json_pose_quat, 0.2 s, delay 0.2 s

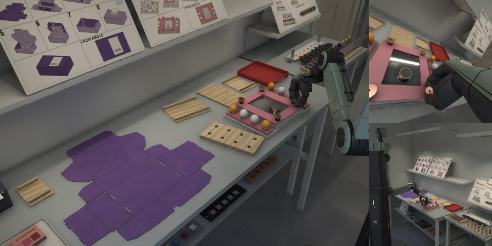R 158 -472 865, 0 0 -100, 31 -95 0, 16, tips 16 38 148, 32 73 150, 7 73 149, -14 52 67. Base. Camera 459 813 1623, 11 -82 -57, -99 -12 -2
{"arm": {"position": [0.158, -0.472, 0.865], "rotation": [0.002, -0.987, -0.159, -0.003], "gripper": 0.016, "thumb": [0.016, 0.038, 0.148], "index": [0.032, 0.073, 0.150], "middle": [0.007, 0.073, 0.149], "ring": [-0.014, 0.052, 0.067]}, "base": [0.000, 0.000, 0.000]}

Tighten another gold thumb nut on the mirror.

{"arm": {"position": [0.159, -0.472, 0.865], "rotation": [0.002, -0.988, -0.156, -0.002], "gripper": 0.021, "thumb": [0.015, 0.035, 0.148], "index": [0.032, 0.076, 0.150], "middle": [0.007, 0.077, 0.150], "ring": [-0.014, 0.051, 0.067]}}
